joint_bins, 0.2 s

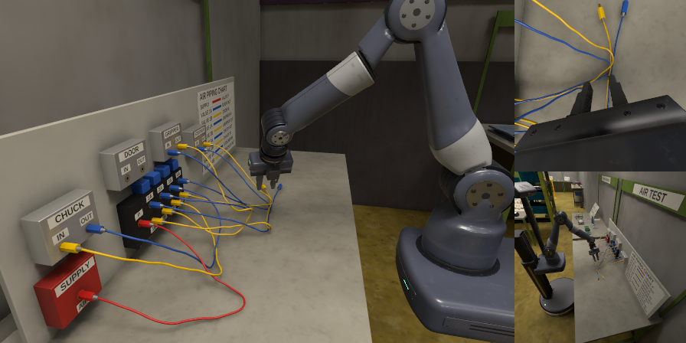R joints 3 33 94 -38 45 87, 530 -124 99, 20 -44 -87, -90 -43 0, 30. Torso joints 505. Base. Camera 374 671 458, 21 -91 -37, -97 -22 0

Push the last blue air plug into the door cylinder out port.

150 137 117 129 131 129 71 128 128 128 128
